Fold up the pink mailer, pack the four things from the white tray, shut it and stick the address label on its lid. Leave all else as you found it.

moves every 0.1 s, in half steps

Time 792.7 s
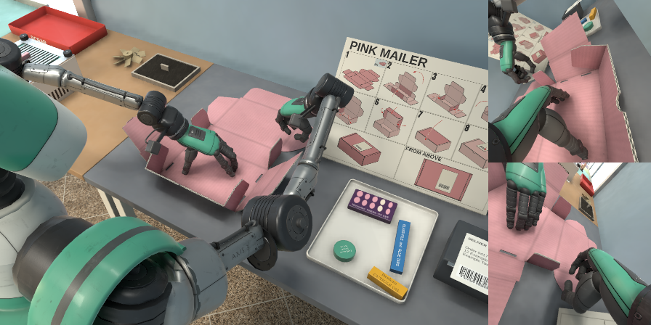C546 R523682447505600505431500572004t518533607i518561608m506543575r490540566l478539560e508647355 L469693427503600501400503508096t515515622i521394624m504393625r487393622l472396602e364617438

R502518500 Lt501495502
Lt501495502
Lt501495502
Lt501495502
R502504502 L500516500t501494502m499499501
R500516502 L500528500
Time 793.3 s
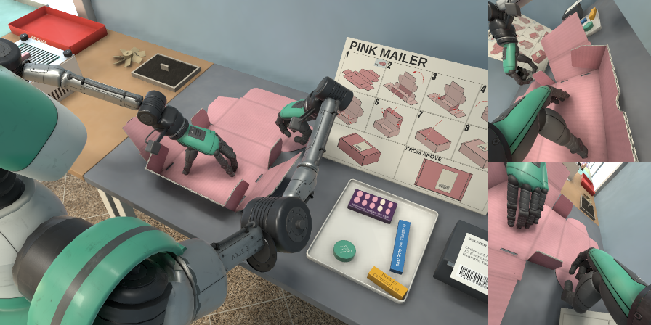C546 R523684447505600505431500572004t518533607i518561608m506543575r490540566l478539560e507647354 L469693427503600501400503508096t515513623i521394624m504393625r487393622l472396602e364617438

R500530502 L500542500
R500538502 L500544502
R502538502 L498544502t501492502
R500526498 Lt501491502
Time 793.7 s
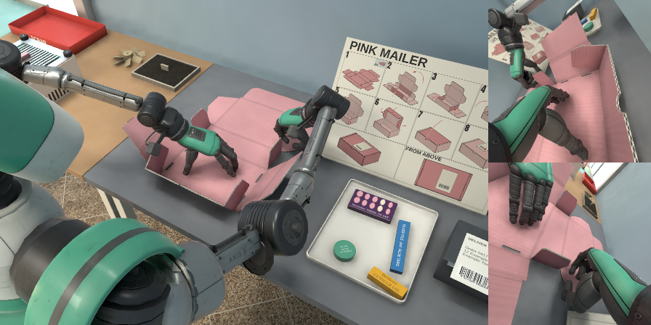C546 R522690446505600505431500572004t518533607i518561608m506543575r490540566l478539560e506649354 L469693427504600501400504508096t515516622i521394624m504395625r487393622l472396602e365618438

R497510493 Lt501490503m499496502
R494496487502496498500 Lt501488503
R491486484505492495500 Lt501488504
R489478482510488492500 Lt501487504m499495502
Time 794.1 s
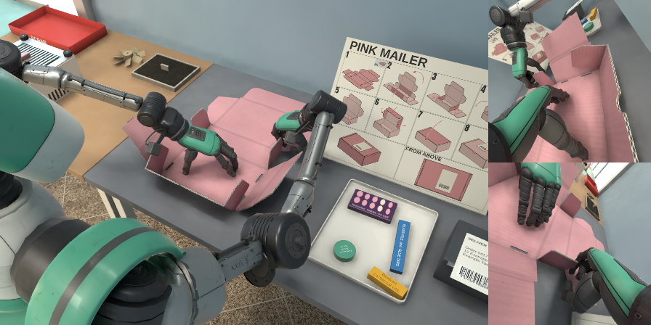C546 R520689443507599507429500571004t518533607i518561608m506543575r490540566l478539560e508654349 L469693427504600501400504508096t515516621i521394624m504395625r487393622l472396602e365618438

R488474479512486488500 L496544501496500509500t501486504
R486472477514484489500 Lt501486504
R483474474514482489500i500498499 Lt501485504m498494501
R479478470515486487500
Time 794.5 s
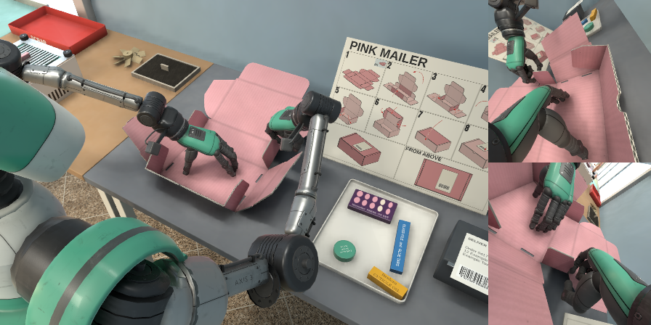C546 R518682439515597519422500563005t518533607i518563608m506543575r490540566l478539560e510659341 L469693427504600501400504508096t515515622i521394624m504395625r487393622l472396602e365618438

R478484465515492487500i501497499 Lt501484504m498494501
R477490463516498489500i501497499
R477498463516498489500i501497499 Lt501484504m498494501
R476504465514498489500e506524436
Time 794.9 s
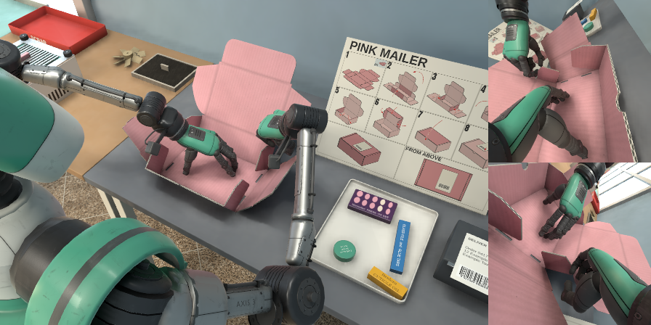C546 R513678432524592532421499561005t518533607i518561608m506543575r490540566l478539560e512666329 L469693427504600501400504508096t515514622i521394624m504394625r487393622l472396602e365618438

R478508467512498488500 Lt502483505
R481512470512498490500
R485516473512498492500i500499500
R490518480509500494500
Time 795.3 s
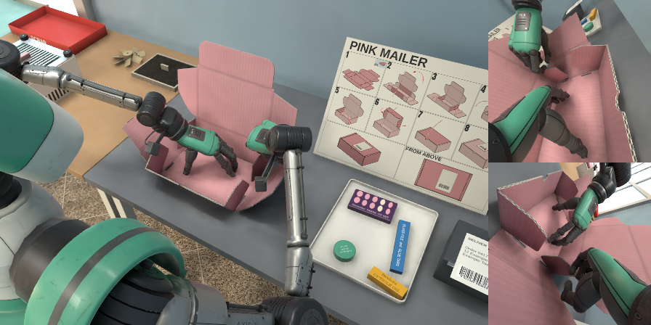C546 R508678425531586541420500561004t518533607i518560607m506543575r490540566l478539560e512670318 L469693427504600501400504508096t515513623i521394624m504394625r487393622l472396602e365618438

R494518487507500493500i500500501 Lt502483504
R499516496 Lm499494500
Ri500501502
Lt503483504
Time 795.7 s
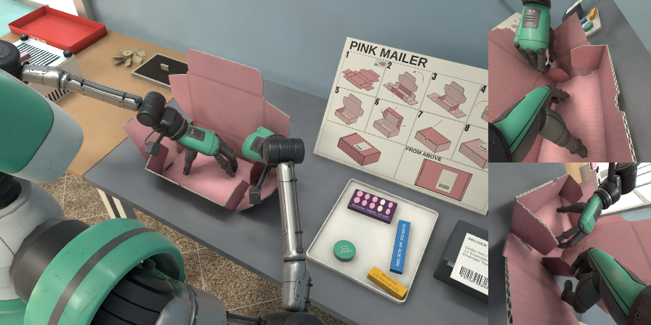C546 R506679423534583545421500561003t518533607i518559607m506543575r490540566l478539560e512671313 L469693427503600501400503508096t514513623i521394624m504393625r487393622l472396602e365618438

Ri499502501
Ri499502501
L500542502m499495501
Ri499502501 L500526502t503482505
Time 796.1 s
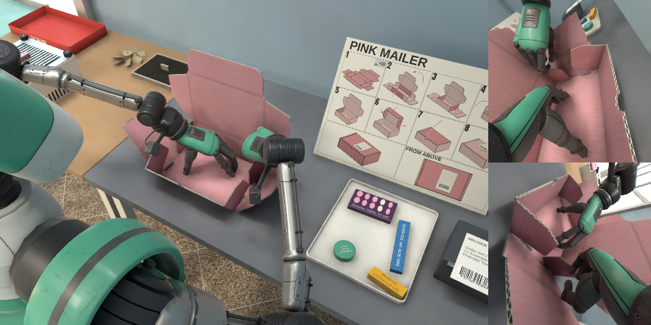C546 R506679423534583545420500561004t518533607i518560608m506543575r490540566l478539560e512671313 L469693427503600501400503508096t515513623i521394624m504393625r487393622l472396602e365617438

L500504502e508490500
L500470502t503484504m499497501
L497432504499504506500t502489502
L476404508501510506500t500505499m501504500
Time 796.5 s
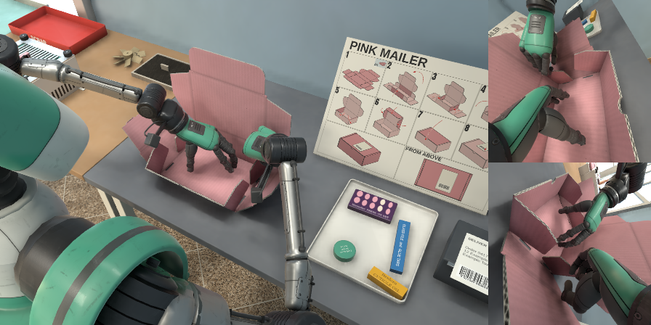C546 R507678423533583545420499560004t518533607i518560607m506543575r490540566l478539560e512671313 L468686428500600500400500509090t517496627i521394624m503388626r487393622l472396602e363614438

Ri499502503 L455396514502516509500t498514497m501505499
Ri499502503 L439400519504522513500t498515496e453462489
L428412523503528515500
Ri499502502 L413450526505534517500
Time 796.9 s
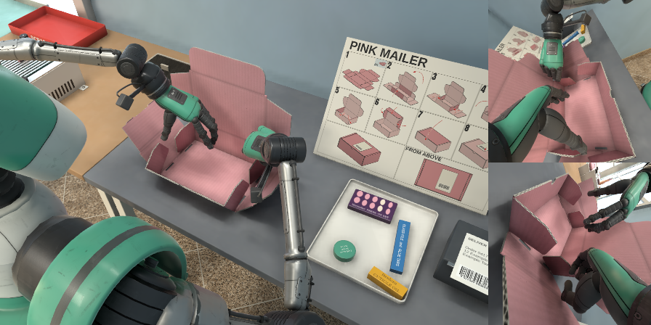C546 R507678423533583545420499560004t518533607i518561608m506543575r490540566l478539560e512671313 L456666431493600504403492523096t515511623i521394624m504394625r487393622l472396602e353607436

R504514501 L398492531506538522500t500502500
L389520535506542524500e447512488
L392528534506540522500e450512486
L428522523503528515500e467506490
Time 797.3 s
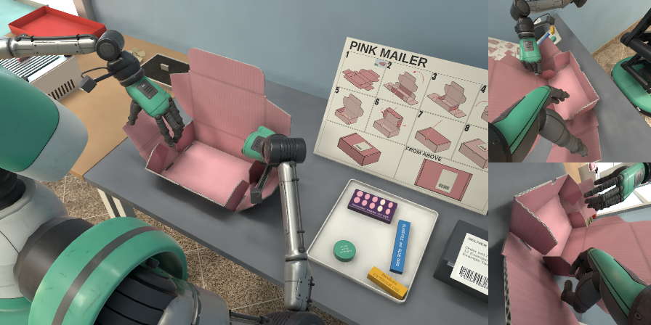C546 R507678423533583545420499560004t518533607i518561608m506543575r490540566l478539560e512671313 L434667438481597512415477548096t515512623i521394624m504394625r487393622l472396602e342609433

Le491500496
Ri499502502 L497502504
hold
hold
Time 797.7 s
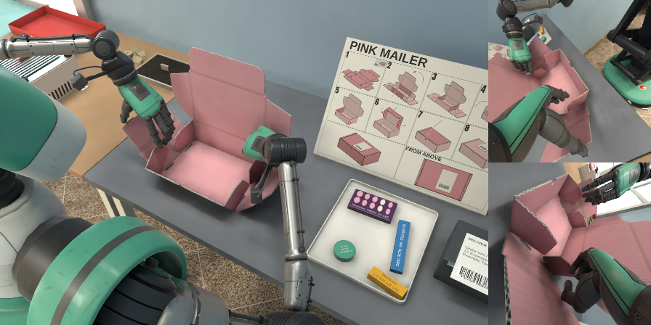C546 R507678423533583545420499560005t518533607i518561608m506543575r490540566l478539560e512671313 L430667439479597514418475552096t515512623i521394624m504394625r487393622l472396602e340609433

hold
L500502500
L498500500
hold
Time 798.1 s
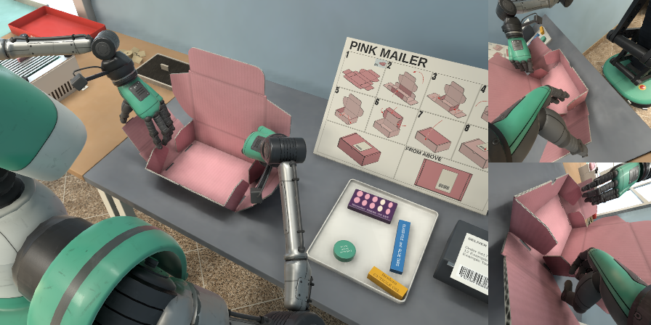C546 R507678423533583545420499560005t518533607i518561608m506543575r490540566l478539560e512671313 L430668439479597514418475552096t515512623i521394624m504394625r487393622l472396602e340609432

hold
hold
Lt503498501i500498499
Lt528481502i501490496m500493499r500498499
Lt554451492i503474485m500483496r499488496l498496498
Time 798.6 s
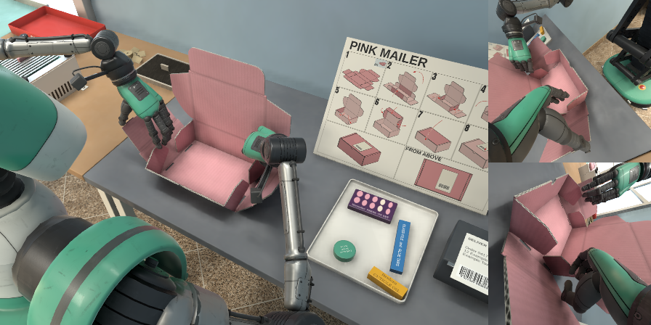C546 R507678423533583545420499560005t518533607i518561608m506543575r490540566l478539560e512671313 L429667439479597514418475552096t531504625i521391623m504390625r487392621l472396602e340609432

Lt557423472i505466477m500468490r498480491l494491493
Lt526410455i505472477m501462480r496468480l491485487
Lt492427458r496475482l491484485
Lt479457474m501485487l493489488
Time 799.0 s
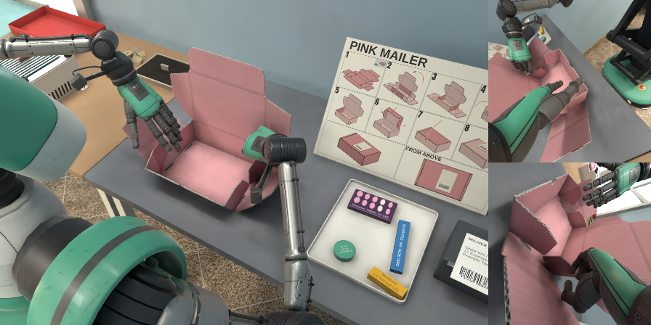C546 R507678423533583545420499560005t518533607i518561608m506543575r490540566l478539560e512671313 L429667439479597514418475552037t570408580i526361602m504350606r483360602l463381591e340609432

Ri500501501 Lt485483490i500498498m500498498r499499499l497496496
Lt493495498i499514508m500507506r500506505l499498498
Lt500501502i497537512m500533516r502521513l501507505
Lt501503504i497549506m500553511r503542511l504526511
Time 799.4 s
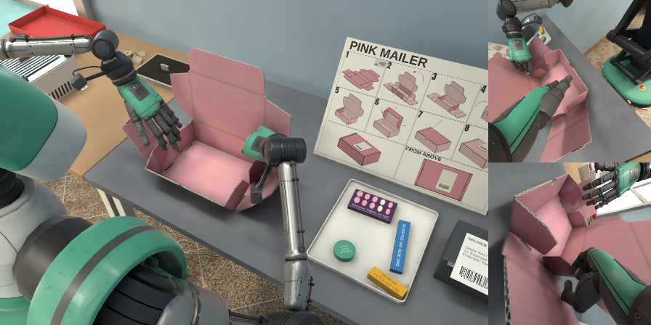C546 R507678423533583545420499560004t518533607i518561607m506543575r490540566l478539560e512671313 L429667439479597514418475552007t560399577i524386613m505368617r484372610l462383592e340609432

Lt501503503i498543494m500554499r503550502l506543507
Lt501502502m500536492r502541493l506542497
Lt502502501r501520493l503524492
Lt504503501i500503498
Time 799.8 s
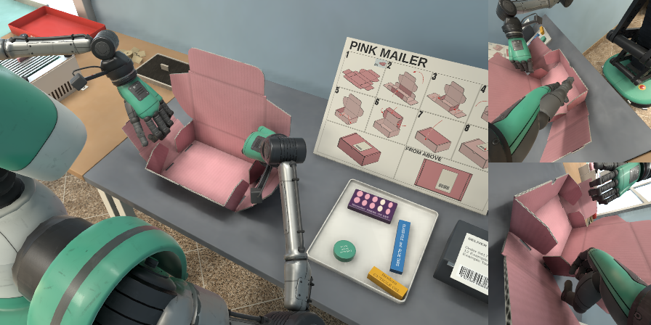C546 R507678423533583545420499560004t518533607i518561607m506543575r490540566l478539560e512671313 L429667439479597514418475552000t561402579i523418605m505414612r486419608l468427594e340609432

Lr500503498l500504497
L500510500
L500528500l500502498
L500540500
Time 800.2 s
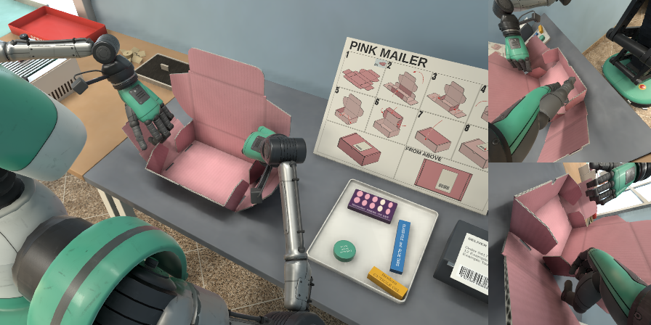C546 R507678423533583545420499560004t518533607i518561607m506543575r490540566l478539560e512671313 L429671439478597514418475552000t564404580i523419605m505415612r486422606l468431591e340610433

L502536502
Ri499502503 L506526509
L512518521
L517518528500498502500
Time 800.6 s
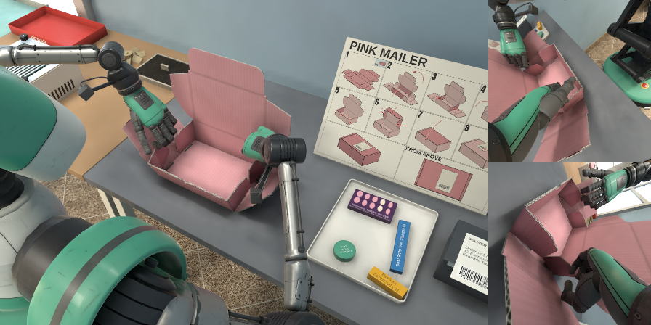C546 R507678423533583545420499560004t518533607i518561608m506543575r490540566l478539560e512671313 L431676441479597514418475552000t565404580i523419605m505417610r486422606l468431591e341612433

L520518532
L520520532
L521522530
L516524523
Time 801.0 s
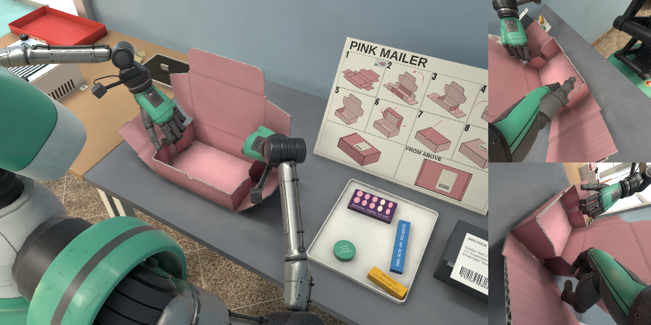C546 R507678423533583545420499560004t518533607i518561608m506543575r490540566l478539560e512671313 L435679447478597513418475551000t565404580i523420604m505416611r486422606l468431591e347613435

L510520512
Ri500502501 L503516505i500499502
Li500498502
Li500497503
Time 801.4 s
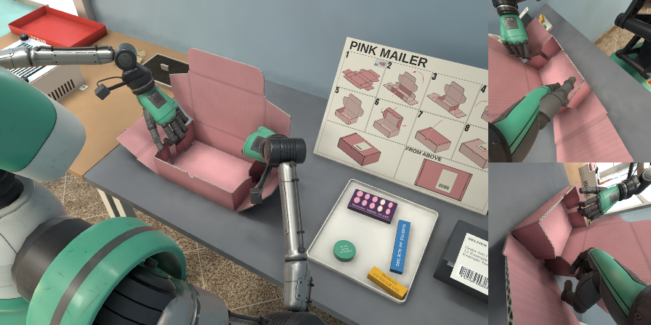C546 R507678423533583545420499560005t518533607i518562608m506543575r490540566l478539560e512671313 L436681448479597513418475551000t565404580i523422603m505416611r487423605l468431591e348614436

L500510502i501496503r500498501
Li501495503
Ri500501502 Lr499498502
Li501494503
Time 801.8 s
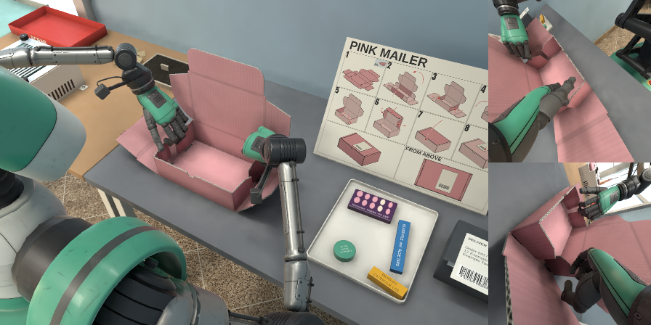C546 R507678423533583545420499560004t518533607i518561608m506543575r490540566l478539560e512671313 L436680448479597513418475551000t565404580i523422604m505416611r487422605l468431591e348614436

hold
Li501494503r499498501
Li501494503
hold
Li501493503r499498501
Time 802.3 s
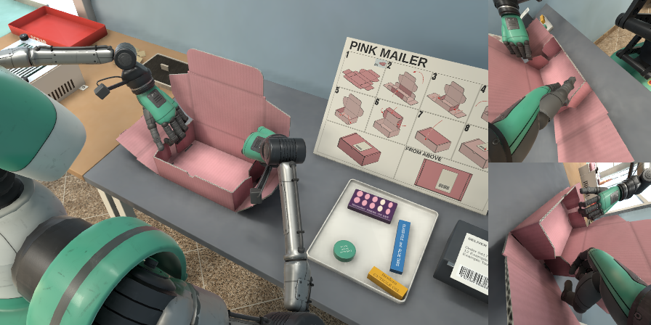C546 R507678423533583545420499560004t518533607i518561608m506543575r490540566l478539560e512671313 L436680448480597513418476551000t565404580i523421605m505416611r487422606l468431591e348614436

Lr499498501
Ri499502502
hold
Lr499498501
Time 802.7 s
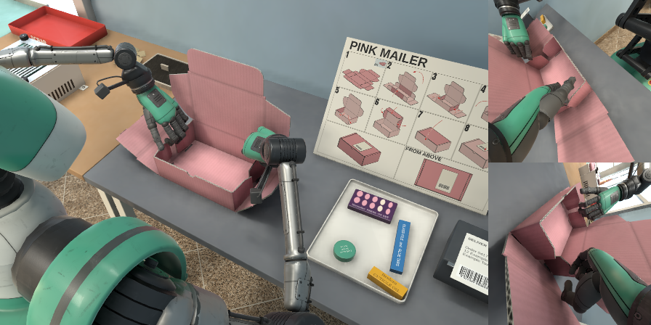C546 R507678423533583545420499560004t518533607i518561608m506543575r490540566l478539560e512671313 L436680449480597513417476551000t565404580i523420605m505416611r487422606l468431591e348614436

hold
hold
Li501494502
hold
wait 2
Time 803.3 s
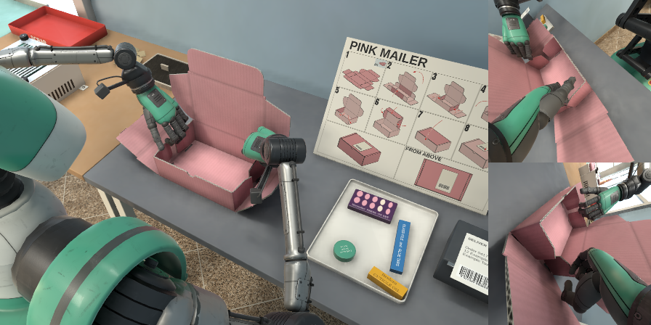C546 R507678423533583545420499560004t518533607i518561608m506543575r490540566l478539560e512671313 L436680449480597513417476551000t565404580i523419605m505416611r487422606l468431591e348614436

hold
hold
hold
Li502496503
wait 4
R501500496 Li501496502
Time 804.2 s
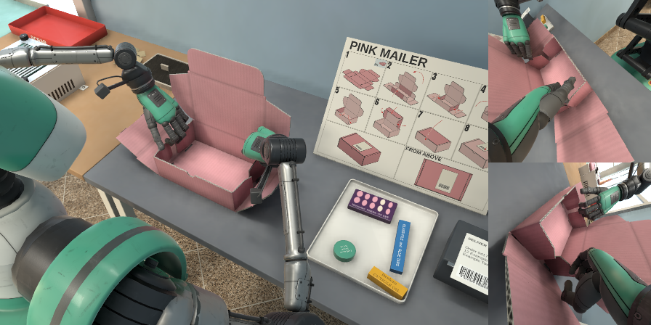C546 R507678423533583545420499560005t518533607i518561608m506543575r490540566l478539560e512671313 L436680449480597513417476551000t565404580i523419605m505416611r487422606l468431591e348614436

R496486489 Lr500498500
R494466478493502503500 L498514498501502504500i501497502
R496450471488502508500i500499499 Lr500498501e506494501
R506440467473504521500
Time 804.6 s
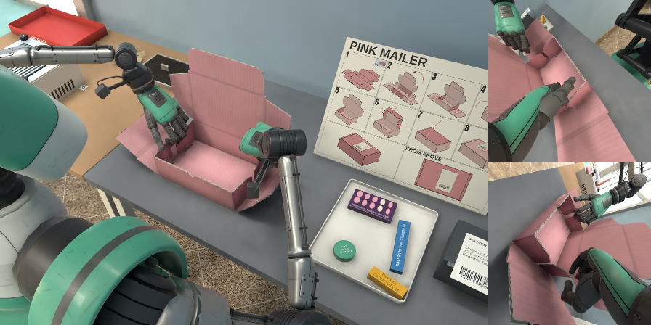C546 R505671417530587539421500561005t518533607i518562609m506543575r490540566l478539560e514669313 L436680449480597514418476551000t565404580i523419605m505415611r487422605l468431591e348614436

R521438463461506533500 Lm500501499
R530434463454508538500i500499499
R534438460454508538500
R551450445466512536500e528460503
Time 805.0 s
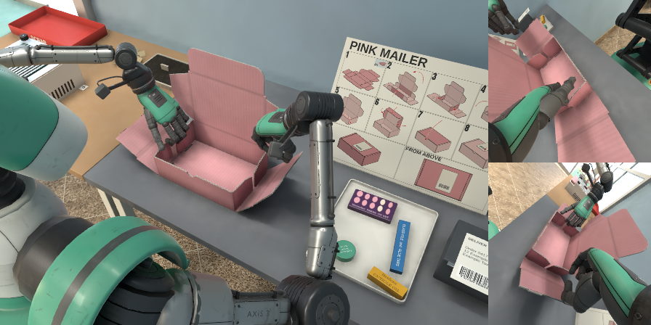C546 R510658407506599509425498566005t518533607i518562608m506543575r490540566l478539560e519660322 L436680449480597514418476551000t565404580i523420605m505416610r487422605l468431591e348613436

R571470430485518534500e528472448
R582500422503522527500 Lr499498502
R582528426514524521500 Lm500500501
R567566438517524518500
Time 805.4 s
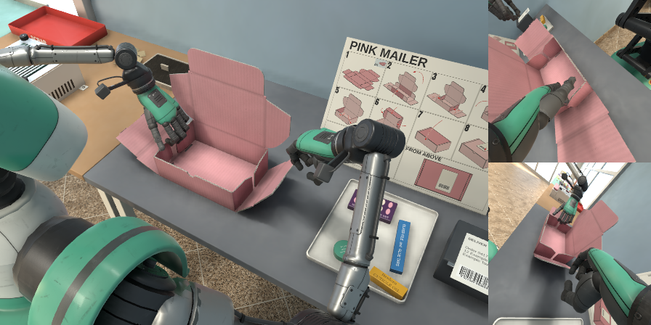C546 R526660392489598514438482576005t518533607i518561608m506543575r490540566l478539560e522658306 L436680448480597514418476551000t565404580i523420605m505416611r487422606l468431591e348613436

R552584455517520516500
R529564475511512508500
hold
R500502502 L494514499
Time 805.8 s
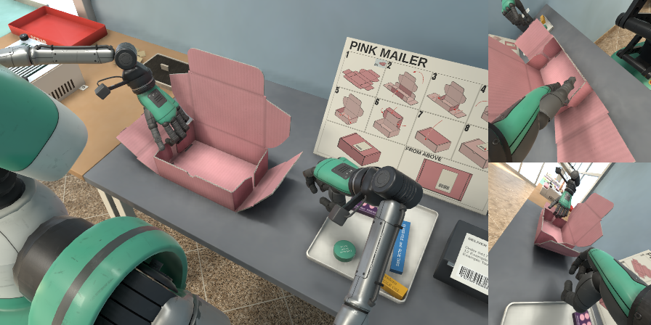C546 R531670387485596522445474579005t518533607i518561608m506543575r490540566l478539560e517664295 L436680448480597514418476551000t565404580i523420605m505416611r487422606l468431591e348613436

R498500502498500500500 Lr500498502
hold
Rt500497504i500503505m500500504
Rt500485514i499517515m499505522 Li501497501
